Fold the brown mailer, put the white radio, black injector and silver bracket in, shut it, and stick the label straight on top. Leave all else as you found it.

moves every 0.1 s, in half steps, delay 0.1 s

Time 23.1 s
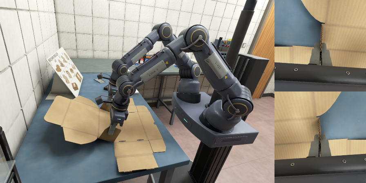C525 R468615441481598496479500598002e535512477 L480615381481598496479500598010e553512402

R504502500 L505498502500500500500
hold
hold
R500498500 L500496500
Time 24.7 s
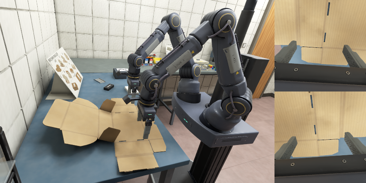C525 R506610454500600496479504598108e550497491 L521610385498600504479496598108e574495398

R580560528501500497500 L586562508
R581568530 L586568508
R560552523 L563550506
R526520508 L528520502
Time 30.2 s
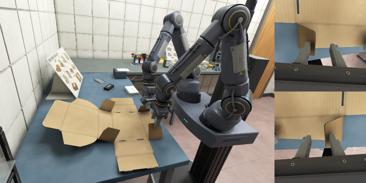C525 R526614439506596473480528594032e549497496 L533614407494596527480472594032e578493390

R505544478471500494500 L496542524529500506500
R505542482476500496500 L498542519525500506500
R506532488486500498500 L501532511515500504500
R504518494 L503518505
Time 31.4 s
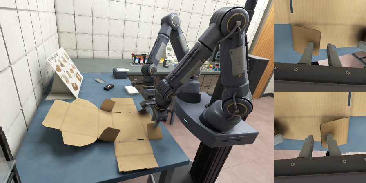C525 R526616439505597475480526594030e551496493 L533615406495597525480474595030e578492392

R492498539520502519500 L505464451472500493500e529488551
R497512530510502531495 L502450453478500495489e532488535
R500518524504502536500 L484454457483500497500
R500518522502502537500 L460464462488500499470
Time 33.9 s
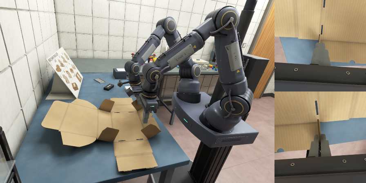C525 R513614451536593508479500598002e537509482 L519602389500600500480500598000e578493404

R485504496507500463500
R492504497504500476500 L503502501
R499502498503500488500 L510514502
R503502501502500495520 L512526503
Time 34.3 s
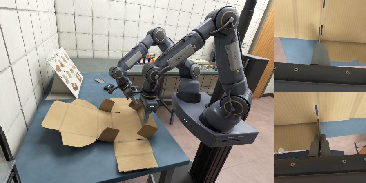C525 R510614451556582511479500598002e529519479 L519603389500600500480500598000e577493404

R504502500 L510520502
R504502500
hold
hold
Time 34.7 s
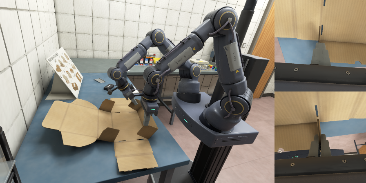C525 R510615451557581512479500598016e529520479 L520606390499600500480500598000e576493404

hold
R497494499 L500504500
R478466495 L492510497
R453440489500500504493 L480516496
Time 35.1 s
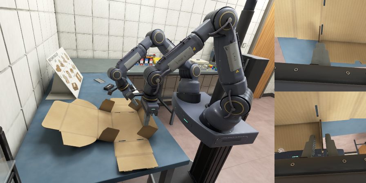C525 R510614450558581512479500598022e529520479 L520606390499600500480500598000e576494404

R427440486495500522500 L473520495
R409454486490500540486 L473520495
R397462483488500554500 L478522495
R388468483487500561494 L480524494
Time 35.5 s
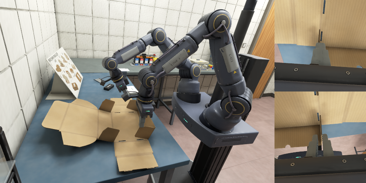C525 R493602448540591508480500598006e532516479 L514608388499600500480500598000e570498404

R388478483489500561500 L483524497
R395490484489500552500 L490522498
R407514482493500532500 L497522499
R426534484 L500518500
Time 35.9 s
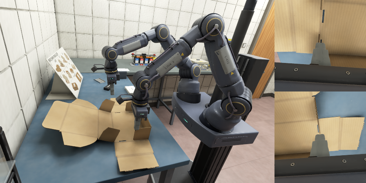C525 R469599444502600500479500598000e532515478 L510612387499600500480500598000e566501403

R455532490
R485514496
hold
R502498499
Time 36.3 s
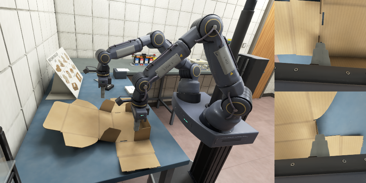C525 R461604442500600500480500598000e528521476 L510612387500600500480500598000e565501403

hold
R502502499
R505514496500496500500
R506524490500494500500
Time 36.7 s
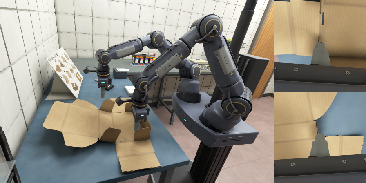C525 R461605442500600500479500598000e528522476 L510612387500600500480500598000e565501403

R510520493
R513508498
R520498504
R530496508
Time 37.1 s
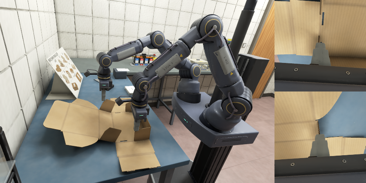C525 R463607441499600500477500597000e529521476 L510612387500600500480500598000e565501403

R540494510
R545496512
R548500512
R550504512
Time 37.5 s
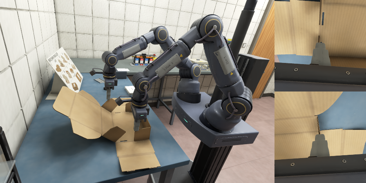C525 R470606443499600500477500597000e532515478 L510612387500600500480500598000e565501403

R550510512
R548512512
R549516514
R548516512
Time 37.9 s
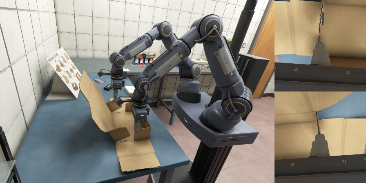C525 R481607445499600500477500597000e538508481 L510612387500600500480500598000e565501403

R548520512
R545522510
R532518507
R521512503
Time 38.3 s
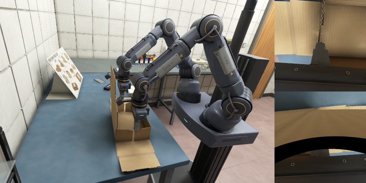C525 R489611447499600500477500597000e541505482 L510612387500600500480500598000e565501403

R513508500
hold
hold
hold
R514508502
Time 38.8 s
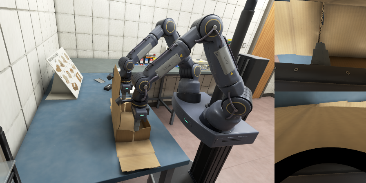C525 R490612447499600500477500597000e541505482 L510612387500600500480500598000e565501403

R522514505 L503510501
R517518503 L503498501e499502507
R510520502 L503484496
R507520501 L506466480
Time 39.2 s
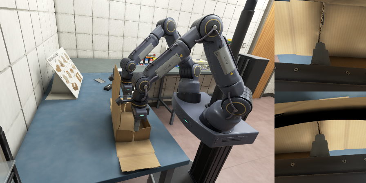C525 R493613447499600500477500597000e542504483 L510612387500600500480500598000e566500404

L510456455500498500500
L513472421
L518492394500498500500
L524502378
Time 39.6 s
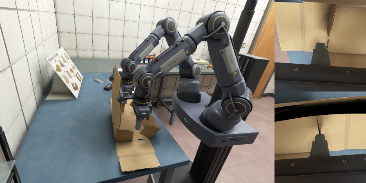C525 R493613447498600500477500597000e542504483 L512605375500600500479500598000e569498396

L525506380500498500500
L523522389500498500500e484518443
L520542406e472528451
L515568435
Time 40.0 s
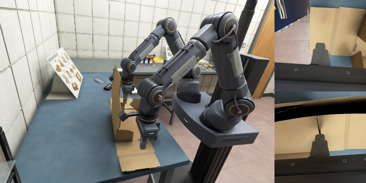C525 R493613447498600500477500597000e542504483 L516609350500600500478500597000e566501383

L510582460
L505582482
L500566500
L498538514
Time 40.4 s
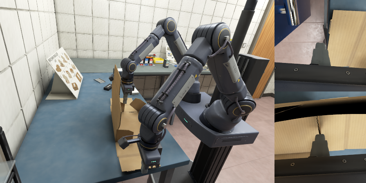C525 R493613447498600500477500597000e542503483 L518626343500600500478500597000e558510377

L495510522
L497490521
L498482514
L499474516
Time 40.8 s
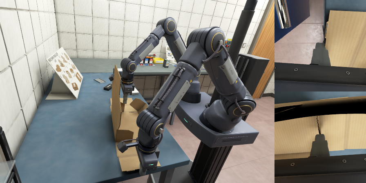C525 R493613447498600500477500597000e542503482 L517628345500600499477501597000e557510379

L498468519
L498466523
L497464526
L495454531
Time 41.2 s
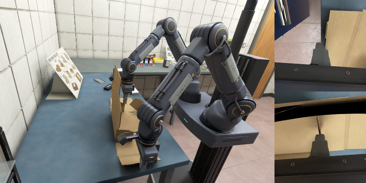C525 R493613447498600500477500597000e542504482 L517621348500600499477501597000e561505382

L493446537e524474533
L491442546
L489444552
L487448557
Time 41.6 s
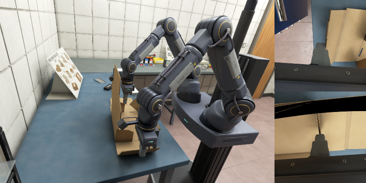C525 R493613447498600500477500597000e542504482 L515612355500600500477500597000e565501387

L486450564
L485456567
L485460567500500500525
L490470553
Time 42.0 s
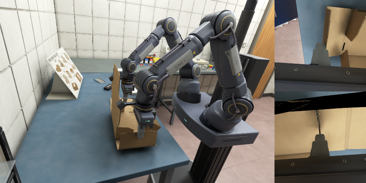C525 R493613447498600499477500597000e542504483 L512601369500600500477500597000e571496396

L492480539500500500540
L493490532501500502540
L492496535501500502540
L492504535500500500540
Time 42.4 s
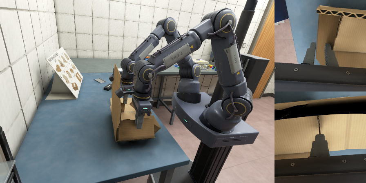C525 R493613447498600499477500597000e542504483 L510597377500600500477500597034e572496399

L492510535500500500538
L491518537e487510524
L493526541e484512527
L493532537
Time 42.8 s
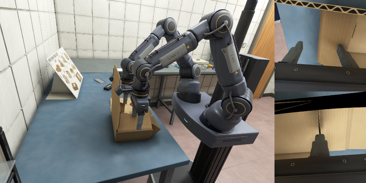C525 R493613446498600499477501597000e542504483 L508600385500600500477500597079e570497404

L496534529
L498532519
L499530512500500500496
L494534510498500505500
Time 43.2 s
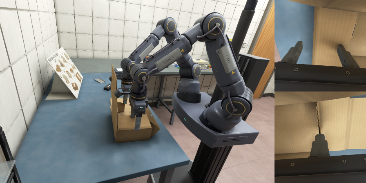C525 R493613447498600499477500597000e542504483 L507606390499600500477500597079e567500406

L489538510495500513486
L485544501492498520500
L485552492488498521487
L477558489487498524500
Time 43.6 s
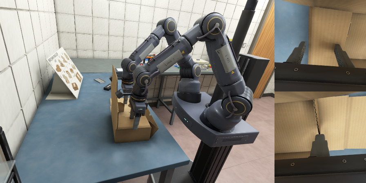C525 R494614447498600499477500597000e542504482 L506608393489599502478496597060e569498405

R494502496500500500500 L495504498500500500500
hold
R494490496 L501506497497500493503
hold
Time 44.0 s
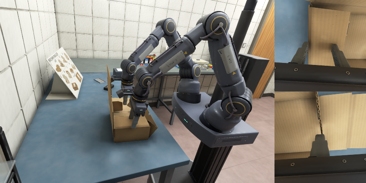C525 R493615447498600499477500597000e542504482 L504608393487599505479492597053e570498403

hold
hold
hold
R503500501500500500526
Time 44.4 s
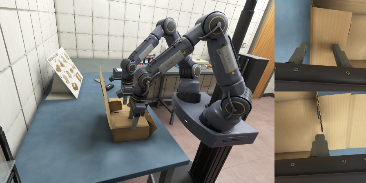C525 R493614447498600499477500597000e542504482 L504608393487599503479494597059e569498404

hold
hold
hold
L505506497
hold
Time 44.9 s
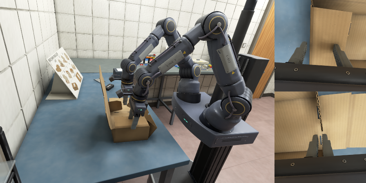C525 R493614447498600499477500597023e542504482 L504608393487599503478494597059e569498404

R503500501499500503500
R514498507496500520500 L505506496502500499500
R527498514493502537500 L505508493507500501500
R535500512490502545500 L506508490510500502500
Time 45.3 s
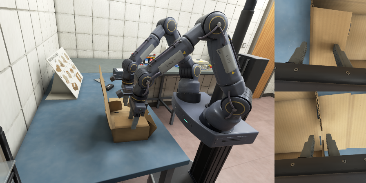C525 R494614448493600498477500597026e545502483 L504608393487599504479494597059e569498404

R532502507489500547500 L506508488510502502500
R529502504490500545500
R523498502489500538474 L505508491500500500500
R512494503493500523500
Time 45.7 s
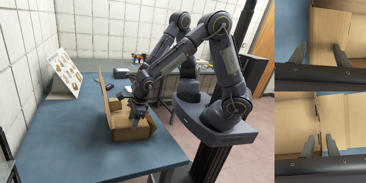C525 R501615450458590491478500597026e565494467 L504609392485598511479486597060e569497397

R503496501498500510500
R500500500
hold
hold
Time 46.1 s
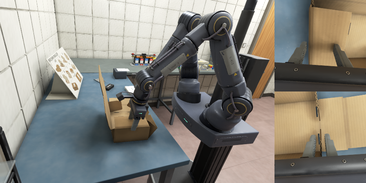C525 R502614450451587489478500597005e568494462 L504609392485598512479485597060e569497397

R501500502501500497500
R496506502505500487500
R491510500507500477500
R487514500509500467500
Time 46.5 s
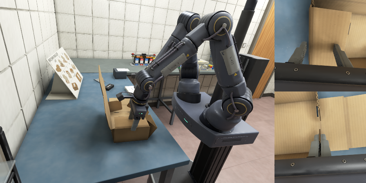C525 R502614450454588489478500598002e565494466 L504609392485598512479485597060e569497397

R484516499510500464500
R484518499510498464500 L504506494
R488518497510498464500
R491516495509498467500
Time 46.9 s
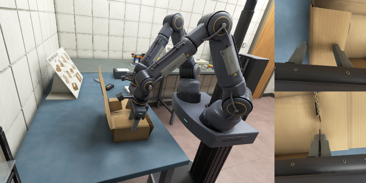C525 R498618449481598496478500598002e546500483 L504609392485598512479485597060e569498397

R494516496506500471500
R496512497505500478500
R499508498504500485500
hold
